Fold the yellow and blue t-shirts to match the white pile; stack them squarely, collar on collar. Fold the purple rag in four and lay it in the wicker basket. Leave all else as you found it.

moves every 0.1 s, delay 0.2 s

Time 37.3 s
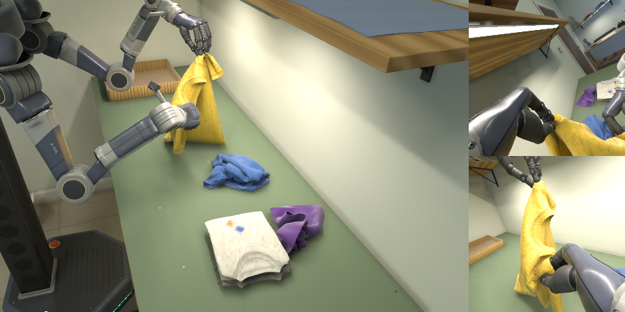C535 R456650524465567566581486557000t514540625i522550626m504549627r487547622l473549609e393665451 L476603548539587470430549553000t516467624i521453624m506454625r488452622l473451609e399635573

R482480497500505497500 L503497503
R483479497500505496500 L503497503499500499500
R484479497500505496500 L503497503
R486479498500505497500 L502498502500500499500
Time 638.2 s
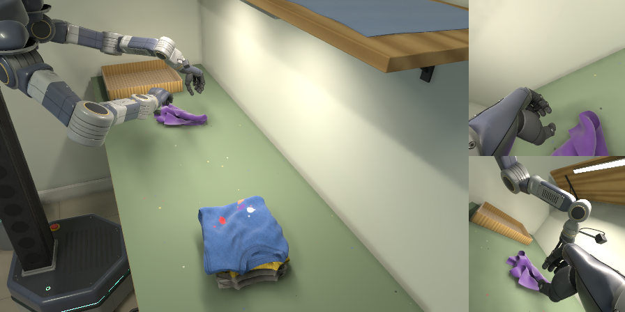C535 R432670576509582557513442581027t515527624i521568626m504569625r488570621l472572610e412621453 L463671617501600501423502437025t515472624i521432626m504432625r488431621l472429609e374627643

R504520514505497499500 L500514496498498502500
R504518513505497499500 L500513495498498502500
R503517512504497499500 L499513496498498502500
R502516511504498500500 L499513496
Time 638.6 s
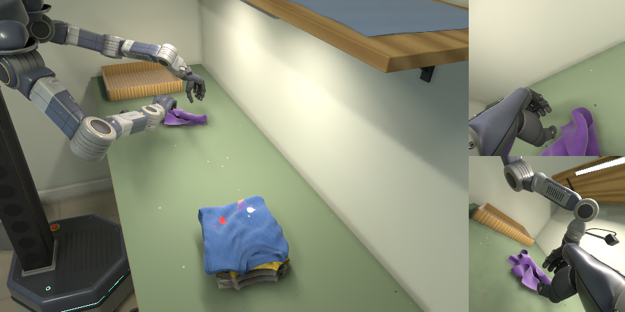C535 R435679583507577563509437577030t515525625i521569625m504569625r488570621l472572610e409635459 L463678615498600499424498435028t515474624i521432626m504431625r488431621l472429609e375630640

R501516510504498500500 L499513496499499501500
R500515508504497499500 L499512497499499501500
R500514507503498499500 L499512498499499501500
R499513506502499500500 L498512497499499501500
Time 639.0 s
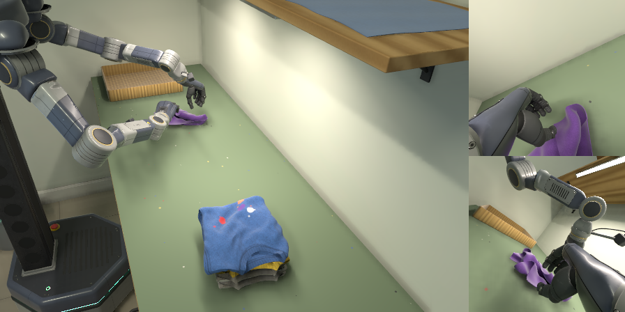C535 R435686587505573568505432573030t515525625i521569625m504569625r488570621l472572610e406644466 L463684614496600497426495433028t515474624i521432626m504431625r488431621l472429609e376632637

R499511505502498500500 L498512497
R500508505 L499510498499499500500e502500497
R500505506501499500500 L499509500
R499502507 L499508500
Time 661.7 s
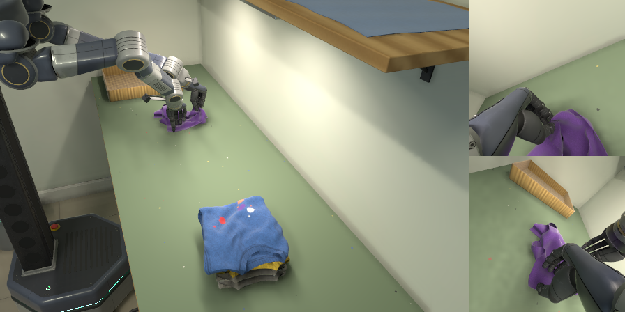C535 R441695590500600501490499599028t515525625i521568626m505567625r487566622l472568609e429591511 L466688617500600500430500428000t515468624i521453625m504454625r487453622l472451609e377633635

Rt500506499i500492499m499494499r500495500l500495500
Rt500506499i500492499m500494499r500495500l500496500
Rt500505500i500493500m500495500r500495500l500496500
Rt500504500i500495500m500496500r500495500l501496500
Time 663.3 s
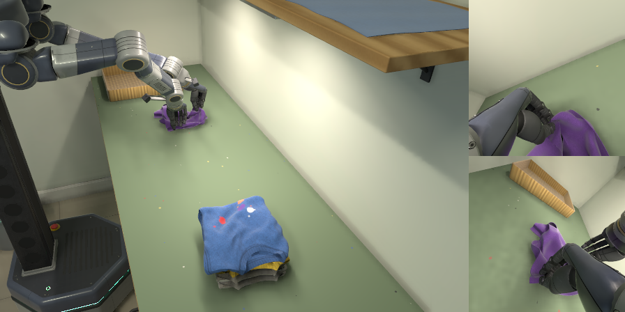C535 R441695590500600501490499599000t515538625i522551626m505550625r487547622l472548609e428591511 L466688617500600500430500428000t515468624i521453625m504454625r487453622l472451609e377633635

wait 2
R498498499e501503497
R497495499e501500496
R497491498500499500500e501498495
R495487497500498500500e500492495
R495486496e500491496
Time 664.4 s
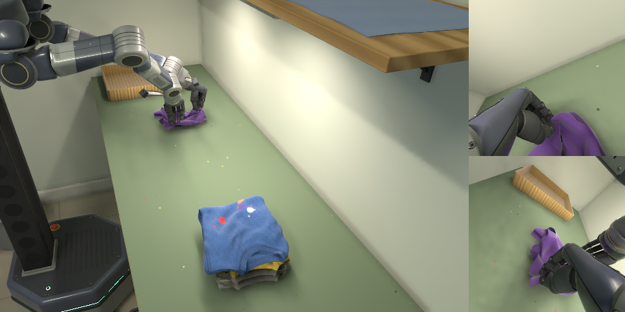C535 R439689588500600500487500599000t515539625i522552626m505551625r487547622l472548609e428585508 L466688617500600500430500428000t515468624i521453625m504454625r487453622l472451609e377633635

hold
R499499499
hold
hold
hold
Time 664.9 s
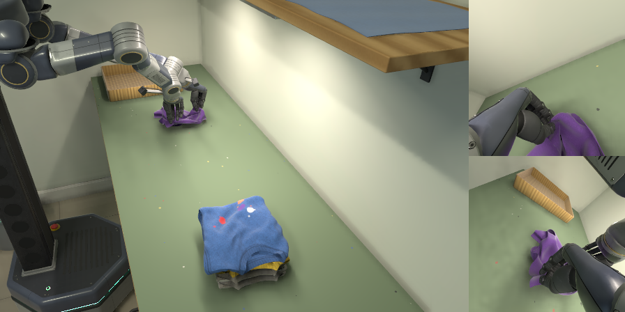C535 R439687588500600500487500599000t515539625i522552626m505551625r487547622l472548609e428584507 L466688617500600500430500428000t515468624i521453625m504454625r487453622l472451609e377633635

Rt502518493i498490496m500496498 Lt501486496i499508497m501503498
Rt502519493i498489496e503511493 Lt502485495
Re504515488 Li499509496m501504498
Re503515487 Lm500504498
Re503517488
Re503519489
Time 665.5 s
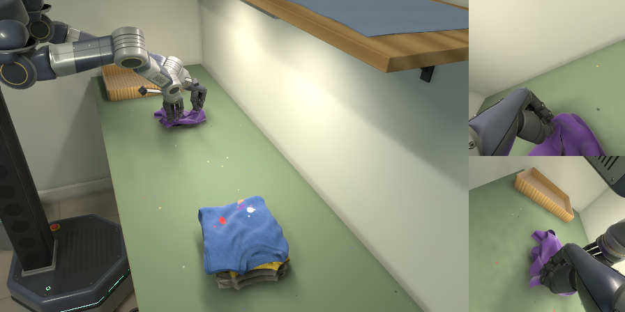C535 R439687588500600500487500599000t515539625i521552626m504550625r487547622l472548609e429589503 L466688617500600500430500428000t515468624i521454624m505454625r487453622l472451609e377633635

R499499500m500495498e502519488
Re502520489
R499498500e501517491 L499498499500501500500e501499499
R497495499e500507495 L498495499500504500500e499496504
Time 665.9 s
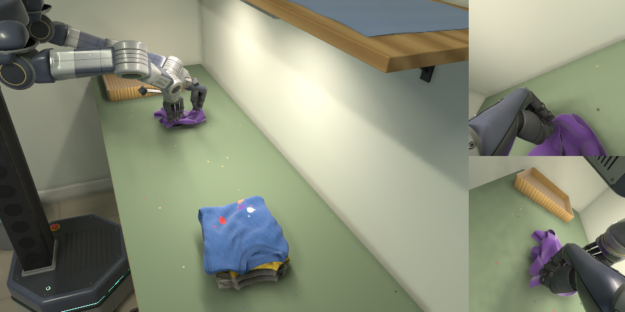C535 R439687588500600500487500599000t515539625i521551626m504550625r487547622l472548609e430596498 L466688617500600500430500428000t515468624i521454624m504454625r487453622l472451609e377633635

R494492499500499500500 L498492499500508500500
R491488500 L497488500500512500500
R490487500 L497485499500515500500
R490486500 L497484499500515500500
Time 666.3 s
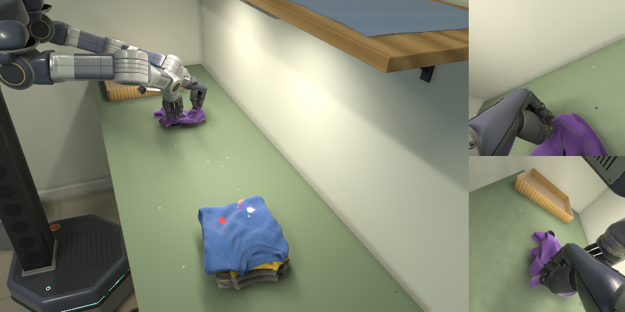C535 R437685588500600500486500599000t514539625i521551626m504550625r487547622l472548609e430596496 L466686617500600500424500435000t515468624i521454624m504454625r487453622l472451609e375631639

R490486500500499500500 L497485498500515500500
R490486501 L497485498500516500500
R490486501 L497485498500516500500e493492512
R490486500 L496485499500515500500
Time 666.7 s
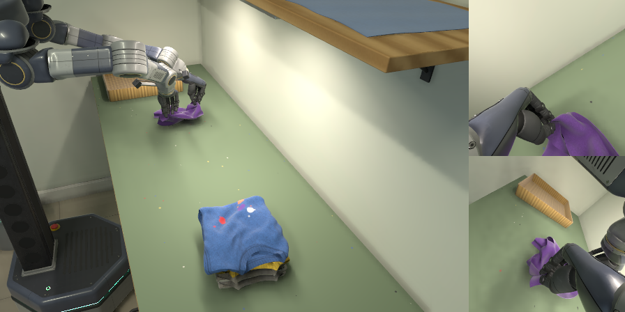C535 R433679588500600500485500599000t514539625i521551626m504550625r487547622l472548609e430589496 L465679616500600500411500455000t515468624i521454624m504454625r487453622l472451609e371630644

R491486500500499500500 L496485499499515500500
R491486500501499500500 L496486498499515500500
R491486500501499501500 L496486498500515499500
R491486501 L496486498500515499500
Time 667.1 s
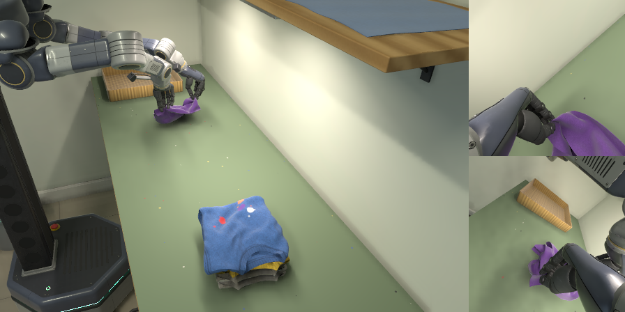C535 R430673589500600500484500599000t514539625i521551626m504550625r487547622l472548609e429584495 L464673616500600500403500477000t515468624i521454624m504454625r487453622l472451609e368627649

R491486501501498500500 L496486497500515499500
R491486501 L495486498500515499500
R491487500501499500500 L495486497500516499500e496492507
R491486501 L495486498500516499500
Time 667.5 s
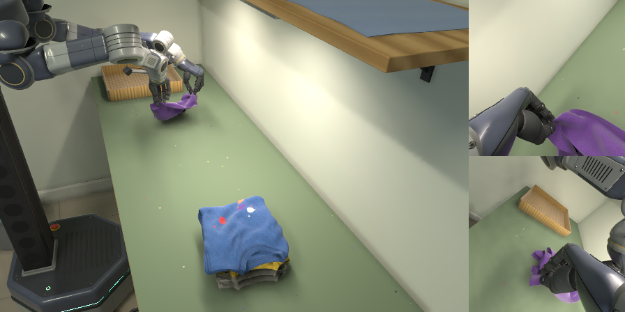C535 R426667589500600501482499598000t514539625i521551626m504550625r487547622l472548609e428580495 L462667615502600500400502500000t515468624i521454624m504454625r487453622l472451609e365625652

R491486501501499500500 L495486498500515500500
R491486501 L495485498499515500500
R491485501500499501500 L495485497499515499500
R490485501501498501500 L495485497500515499500
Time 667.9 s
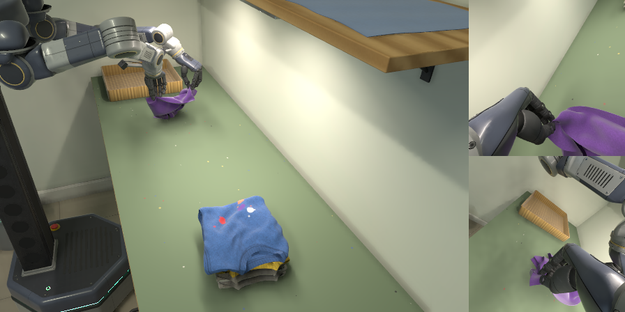C535 R422661590500600503481497598000t514539625i521551626m504550625r487547622l472548609e427575494 L460661614503600499403503524000t515468624i521454624m504454625r487453622l472451609e364622655

R490485501 L495485498500515500500
R491484501501499500500 L495484497500516500500
R490484502 L495484497499516499500
R490484501501499500500 L494484497499515499500e504492500
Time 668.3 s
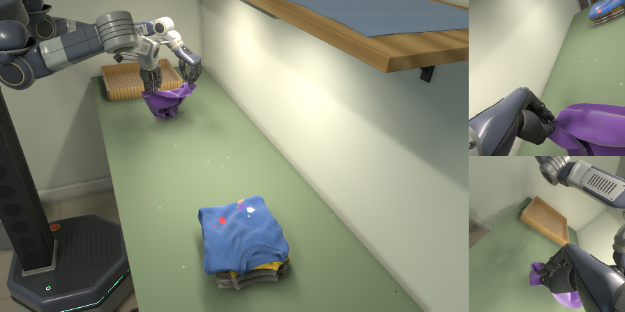C535 R418654591499600504479496598000t514539625i521551626m504550625r487547622l472548609e426571494 L458654614503600498412504547000t515468624i521454624m504454625r487453622l472451609e364620655

R489484501 L494483497500515499500
R489483502501499500500e498496498 L494483497500515499500
R489482503e500501497 L494483497499515500500
R490482502501499500500e501503496 L494482498499515500500
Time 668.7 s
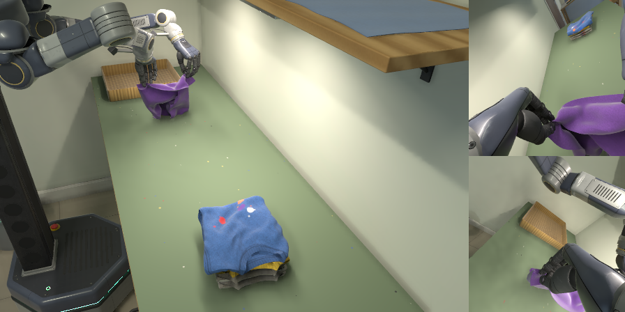C535 R414647592499600505478495597000t514539625i521551626m504550625r487547622l472548609e424567493 L456647612504600496425506566000t515468624i521454624m504454625r487453622l472451609e365617655

R489482502501499501500e502504496 L494481497499515499500
R489481502501499501500e502505496 L493481497499515499500
R489480502502499500500e502506496 L492480498499514499500
R488479503502499500500e503507497 L491479497499513500500
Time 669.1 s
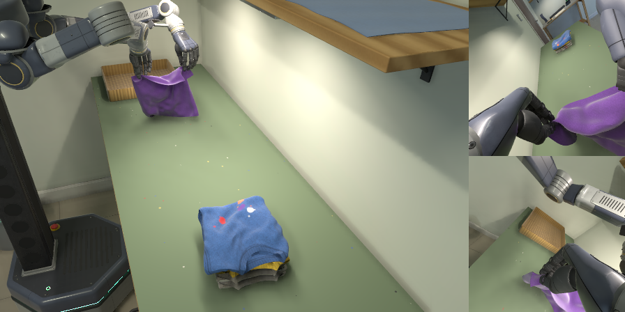C535 R410639594498600506476493597000t514539625i521551626m504550625r487547622l472548609e424568491 L454639611504600494443508582000t515468624i521454624m504454625r487453622l472451609e369613654

R489481503502499501500e503507499 L492479497498511500500
R491485502e502505499 L494484497498509499500
R494489501501499500500e502505500 L496489498499506499500
L497495499500503500500
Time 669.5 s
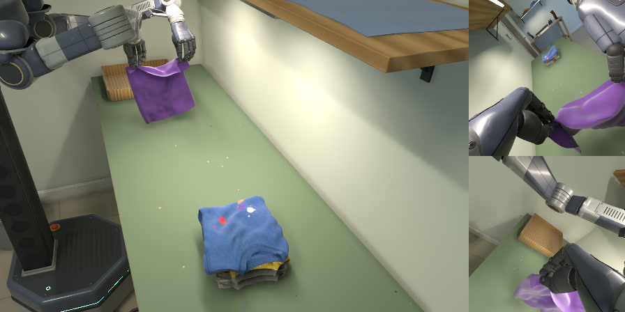C535 R405631595497600509475490596000t514539625i521551626m504550625r487547622l472548609e425569490 L451630611504599490459510591000t515468624i521454624m504454625r487453622l472451609e371610653

hold
R499500499
hold
hold
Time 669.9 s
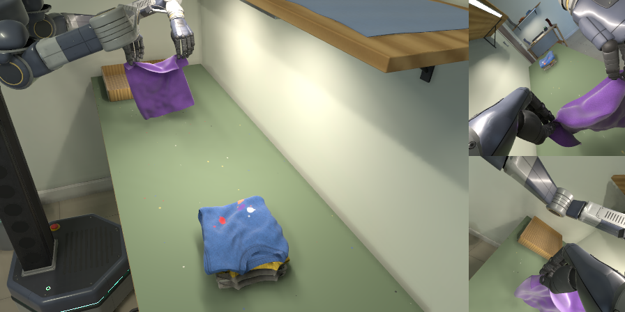C535 R404629596498599510474490596000t514539625i521551626m504550625r487547622l472548609e425570490 L450628611504599490463511592000t515468624i521455624m504454625r487453622l472451609e372609653

hold
R499499499
hold
hold
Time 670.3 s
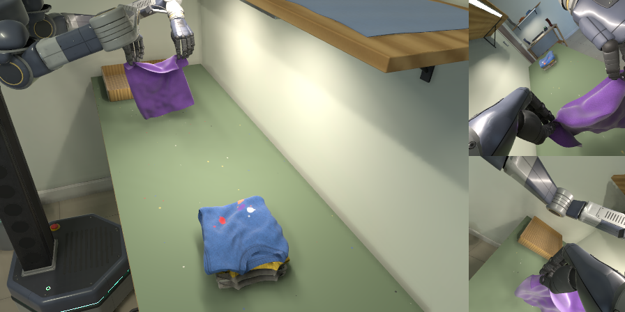C535 R404629596497599510474490596000t514539625i521551626m504550625r487547622l472548609e425570490 L450628611504599490463511592000t515468624i521454624m504454625r487453622l472451609e372609653

hold
hold
hold
hold
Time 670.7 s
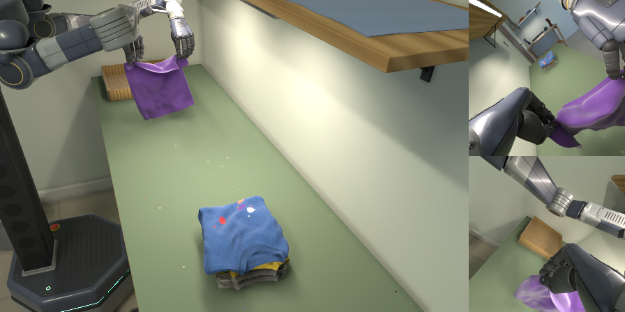C535 R404629596498599510474490596000t514539625i521551626m504550625r487547622l472548609e425570490 L450628611504599490463511592000t515468624i521454624m504454625r487453622l472451609e372609653

hold
hold
hold
hold
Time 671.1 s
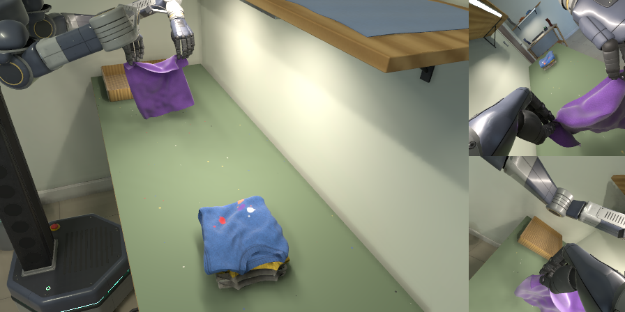C535 R404629596497599510474490596000t514539625i521551626m504550625r487547622l472548609e425570490 L450628611504599490463511592000t515468624i521454624m504454625r487453622l472451609e372609653

hold
hold
hold
hold
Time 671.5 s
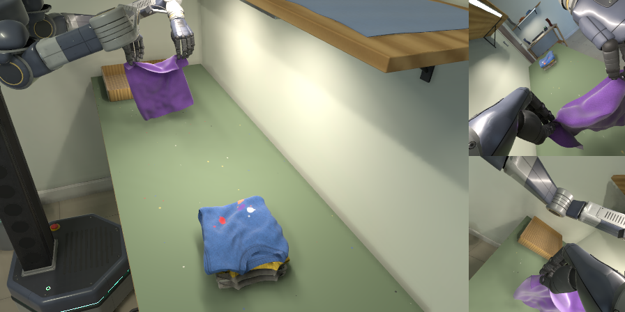C535 R404629596497599510474490596000t514539625i521551626m504550625r487547622l472548609e425570490 L450628611504599490463511592000t515468624i521454624m504454625r487453622l472451609e372609653

hold
hold
hold
hold
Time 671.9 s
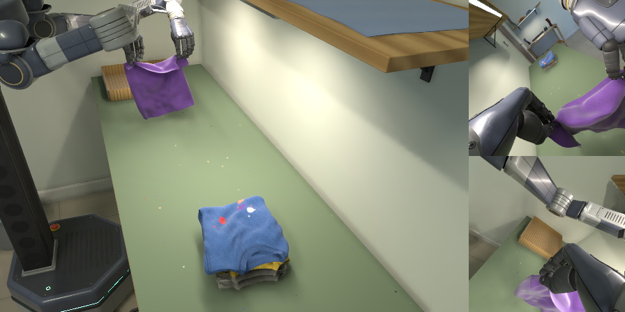C535 R404629596497599510474490596000t514539625i521551626m504550625r487547622l472548609e425570490 L450628611504599490463511592000t515468624i521454624m504455625r487453622l472451609e372609653

hold
hold
hold
hold
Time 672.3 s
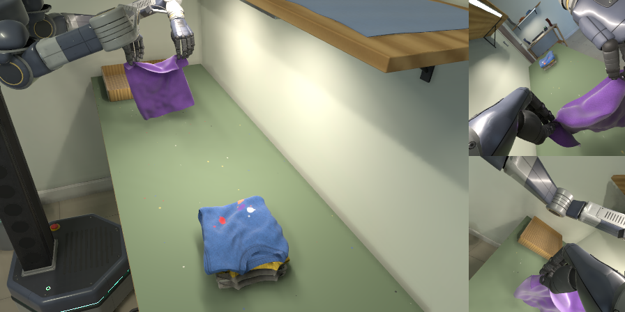C535 R404629596497599510474490596000t514539625i521551626m504550625r487547622l472548609e425570490 L450628611504599490463511592000t515468624i521454624m504455625r487453622l472451609e372609653

hold
hold
hold
hold
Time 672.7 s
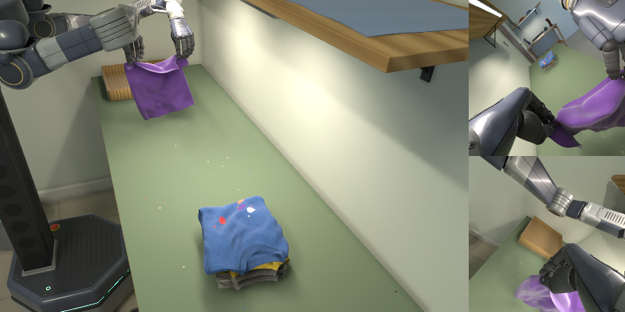C535 R404629596497599510474490596000t514539625i521551626m504550625r487547622l472548609e425570490 L450628611504599490463511592000t515468624i521454624m504455625r487453622l472451609e372609653

hold
R498499498 L500500499
R497498498 L500501499
R496498498 L501502499500501500500
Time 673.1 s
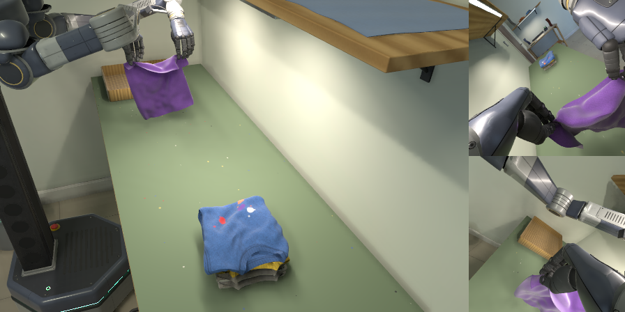C535 R404629596497599510474490596000t514539625i521551626m504550625r487547622l472548609e425570490 L450629611504599490463511592000t515468624i521454624m504455625r487453622l472451609e372609653

R496498498 L501503500
R496498498 L501504500501501500500
R495498498e502506499 L502504500501501500500
R495498498e503508500 L502503500500501500500
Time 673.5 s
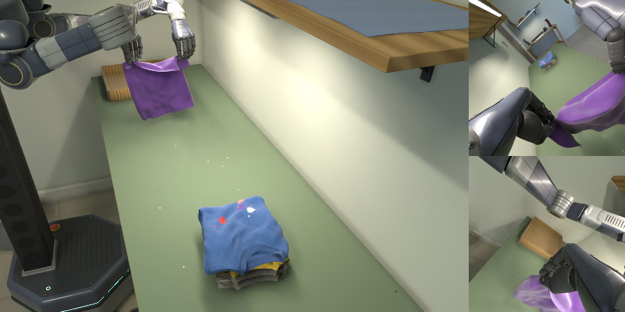C535 R403628595497599510474490596000t514539625i521551626m504550625r487547622l472548609e424569490 L451630611504599490464511593000t515468624i521454624m504455625r487453622l472451609e372609652

R495498498e503507499 L501503500500501500500
R496498498e502505499 L501503500500501500500
R497498498
L500500499
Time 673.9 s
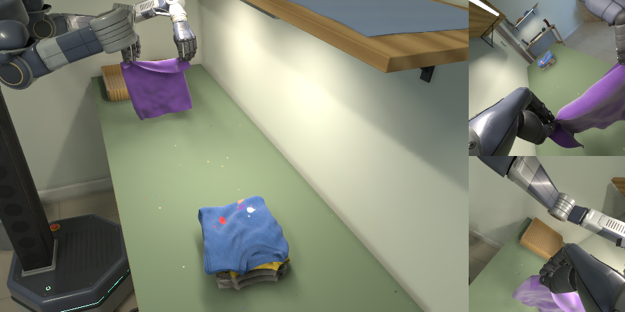C535 R401627595497599510474490596000t514539625i521551626m504550625r487547622l472548609e425571489 L452632611503599490466511593000t515468624i521454624m504455625r487453622l472451609e373609651

hold
hold
hold
hold
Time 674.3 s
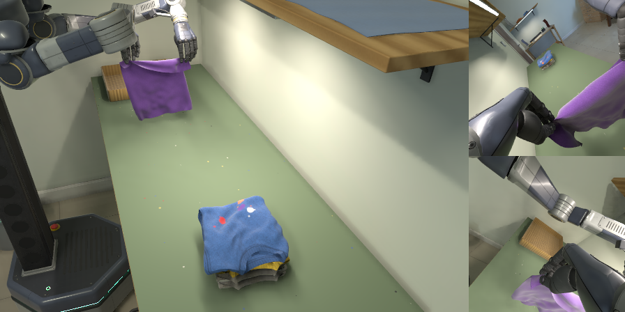C535 R401627595497599510474490596000t514539625i521551626m504550625r487547622l472548609e425571489 L453632611504599490466511593000t515468624i521454624m504455625r487453622l472451609e374609651

hold
hold
hold
hold
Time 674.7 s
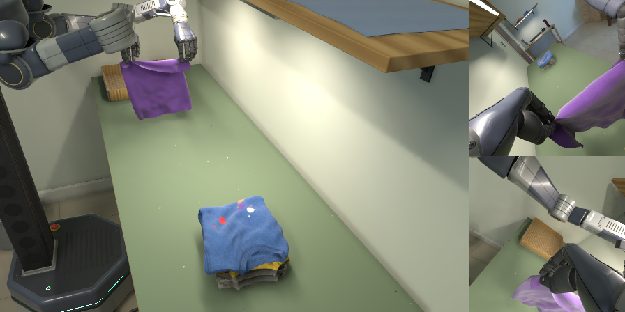C535 R401627595497599510474490596000t514539625i521551626m504550625r487547622l472548609e425571489 L453632611504599490466511593000t515468624i521454624m504455625r487453622l472451609e374609651

hold
hold
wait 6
R499502497 L498501497
R499505495 L498504495
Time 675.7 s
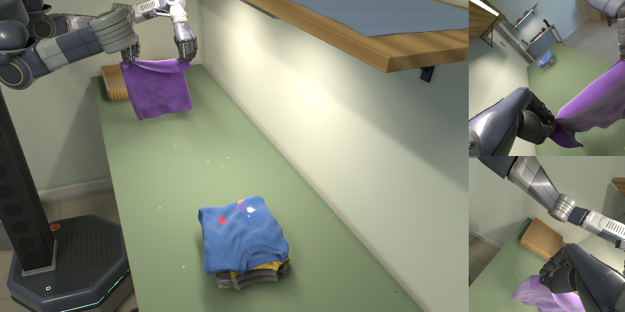C535 R401627595497599510474490596000t514539625i521551626m504550625r487547622l472548609e425571489 L453632611504599490466511593000t515468624i521454624m504455625r487453622l472451609e374609651

R499509492499500500500 L498508492
R500511490498500499500 L498510490
R500512489498500499500 L499511489
R500512489 L500511489
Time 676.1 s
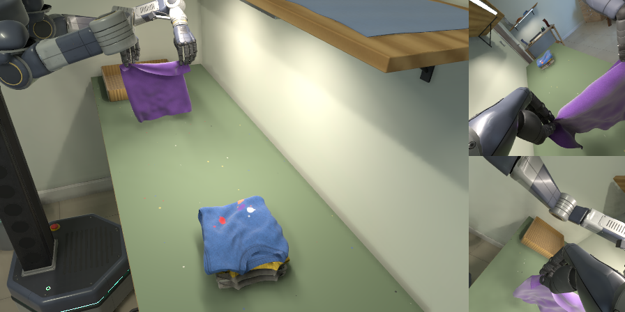C535 R401631592498600508474491596000t514539625i521551626m504550625r487547622l472548609e425571487 L452636608503599490466510593000t515468624i521454624m504455625r487453622l472451609e373612650

R502513488498500500500 L501512488
R503514486 L503512488499500499500
R503514486498500499500 L503512487
R504514485497500499500 L503513486499500500500
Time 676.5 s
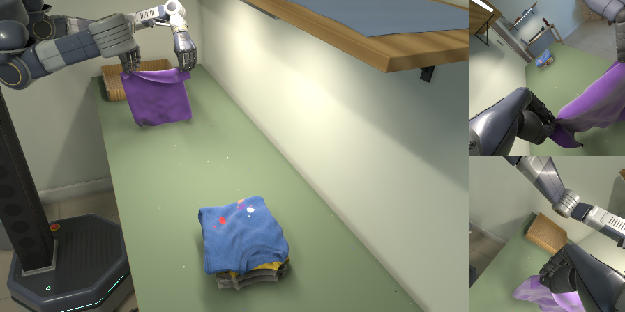C535 R402637587498600506474494596000t514539625i521551626m504550625r487547622l472548609e425573484 L453641604504599489466511593000t515468624i521454624m504455625r487453622l472451609e374616649

R504514484497500499500 L503514485499500500500e504505494
R504514484497500499500 L504514485499500499500
R504515484497500499500 L504513485498500499500
R504515484497500499500 L503513485498500499500
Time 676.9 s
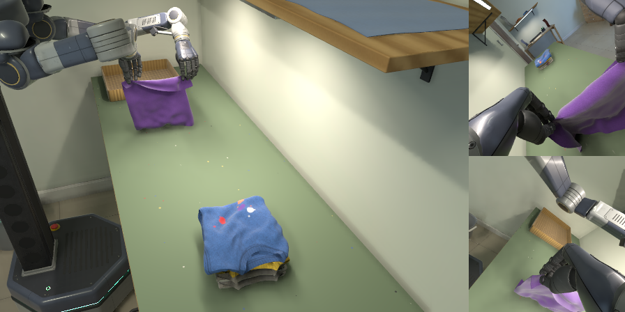C535 R404643580500600501474499597000t514539625i521551626m504550625r487547622l472548609e425574480 L455648597504599488466513593000t515468624i521454624m504455625r487453622l472451609e375619646

R504515484497500499500 L503513485498500499500
R505515484497500499500 L504514485498500499500
R505515483497500499500 L504514485498500499500
R504515483497500499500 L504514484498500499500
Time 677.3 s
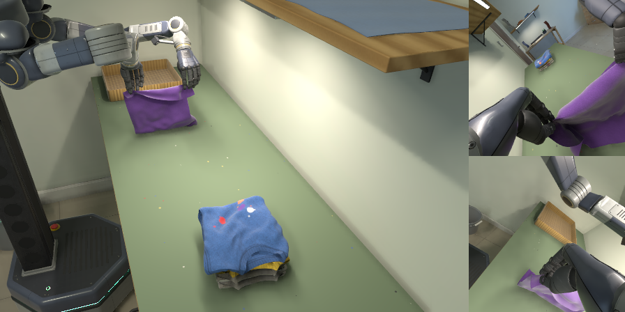C535 R407650572501600497474503597000t514539625i521551626m504550625r487547622l472548609e424576476 L457654591505599485466516593000t515468624i521454624m504455625r487453622l472451609e376623643

R504516483496500499500 L504514484498500498500
R504516483496500499500 L504514485498500499500
R505515483496500499500e499507492 L504513484498500499500e505505490
R505514483496500499500e499507493 L504513484497500499500e504505491
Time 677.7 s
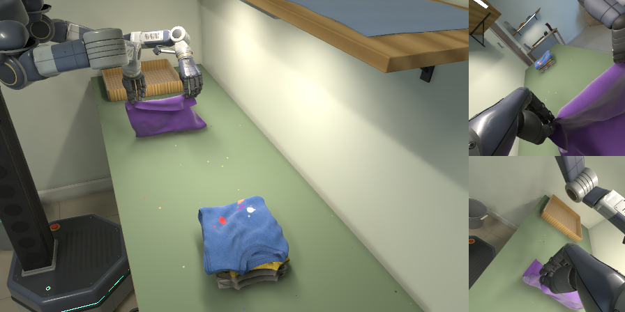C535 R409658565502600491474509596000t514539625i521551626m504550625r487547622l472548609e424577472 L460661584506598482467520592000t515468624i521454624m504455625r487453622l472451609e378627639

R505515483495500498500e499504494 L504514484497500498500e504507490
R505515483495500498500e499501496 L504513484497500498500
R504515482495500499500e499502496 L503513484497500499500
R504513484495500499500 L503511485497500499500
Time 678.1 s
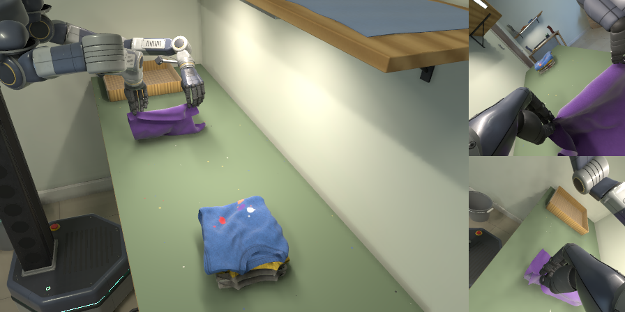C535 R412665557504599485475516595000t514539625i521551626m504550625r487547622l472548609e423579469 L462667576508597477467524591000t515468624i521454624m504455625r487453622l472451609e379630635

R502508490 L502507490
Ri499488496
hold
R499499501500500499500t502520493
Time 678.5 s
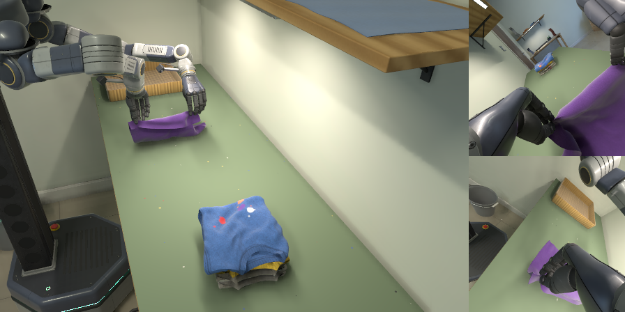C535 R413668552505598480475520595000t514539625i522551626m504550625r487547622l472548609e423579468 L463670572509596475467527591000t515468624i521454624m504455625r487453622l472451609e380632632

hold
hold
hold
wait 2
R498499501
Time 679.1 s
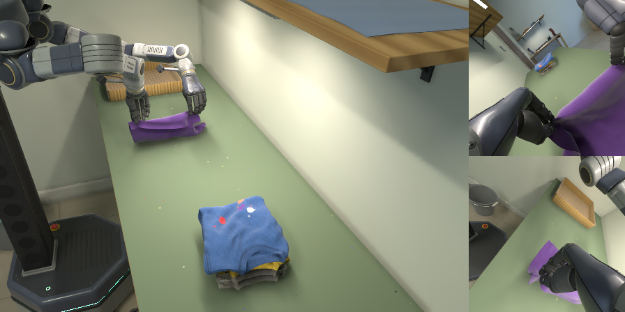C535 R414668552506598480475520595000t515539625i523550626m504550625r487547622l472548609e423579468 L463670572509596475467527591000t515468624i521454624m504455625r487453622l472451609e380632632

hold
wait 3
R502506493498500500500 L501504493499500499500
R504512485496500499500 L503509487497500499500
R505513483496500499500 L504511484497500499500
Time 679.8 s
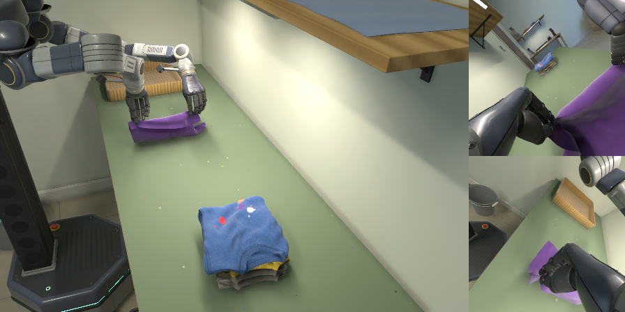C535 R413668552506598480475521595000t515539625i523550626m504550625r487547622l472548609e423579468 L463671572509596475467527591000t515468624i521454624m504455625r487453622l472451609e380633631

R504512484496500499500 L504511485498500499500
R504512484496500499500 L503510485498500499500
R504511484496500498500 L503509486497500498500
R504511485496500498500 L503509487
